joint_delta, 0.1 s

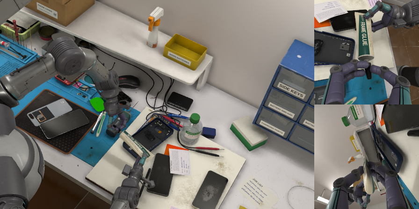R joints 49 10 102 59 32 -14 35, 452 86 93, 57 82 -5, -25 11 -96, 4, tips 0 -8 95, 8 6 96, -8 9 97. L joints 118 13 -9 83 55 -54 -24, 396 183 118, 13 -62 -77, -84 -48 25, 4, tips 0 11 85, 8 -3 84, -8 -6 85. Torso joints 312. Camera 66 -696 1295, 31 60 -74, 94 -31 13

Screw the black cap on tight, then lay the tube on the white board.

R500500500500500500500496t500527479i500477484m500476485 L497499501494500498504496t500497499i500501500m500504498
